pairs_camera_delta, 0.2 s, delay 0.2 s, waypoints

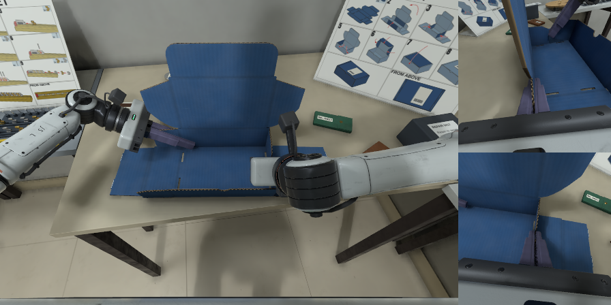R 103 25 543, -1 -5 100, 100 -1 1, 3. L -107 -26 611, 87 30 40, 1 80 -60, 3. Base. Head 0 54. Camera 1298, 0 -59 -81

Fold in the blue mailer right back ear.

R: position x=+1 y=+5 z=+19 rotation rx=-10.4 ry=+0.6 rz=-0.2 grip=+2 | L: position x=+0 y=+2 z=+4 rotation rx=+0.0 ry=+0.0 rz=+0.2 grip=-3 | base forward=+0 left=+0 turn_left=+0.0 | head pan=-0.3 tilt=+0.0
